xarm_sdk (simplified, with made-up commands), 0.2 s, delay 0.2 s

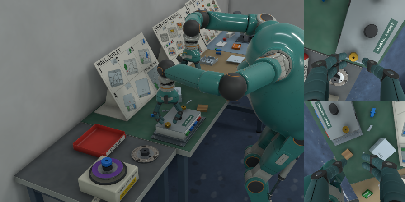R 394 129 167, 1 1 -100, 81 -59 1, 34, tips 0 -26 146, 12 25 146, -12 26 146. L 466 359 85, 0 1 -100, -100 -1 0, 36, tips 0 27 145, 12 -26 147, -12 -26 146. Base. Camera 231 1688 955, 19 -85 -50, -98 -19 -5
right.set_servo_cartesian([394.5, 128.9, 167.2, 179.6, -0.7, 54.0])
right.set_gripper_position(232)
right.move_thumb(0.0, -26.2, 145.6)
right.move_index(11.5, 25.1, 146.4)
right.move_middle(-11.5, 25.6, 146.2)
left.set_servo_cartesian([465.5, 358.7, 85.2, -179.8, 0.5, -89.2])
left.set_gripper_position(243)
left.move_thumb(0.0, 27.3, 145.1)
left.move_index(11.5, -25.9, 146.5)
left.move_middle(-11.5, -25.9, 146.3)
base.move(0.0, 0.0, 0.0)

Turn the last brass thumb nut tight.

right.set_gripper_position(227)
right.move_thumb(0.0, -25.6, 145.7)
right.move_index(11.5, 24.8, 146.4)
right.move_middle(-11.5, 25.4, 146.1)
left.set_servo_cartesian([477.3, 399.0, 137.6, -179.6, 0.4, -81.7])
left.move_thumb(0.0, 27.7, 145.1)
left.move_index(11.5, -25.7, 146.5)
left.move_middle(-11.5, -25.6, 146.3)
base.move(0.0, -0.1, 0.0)
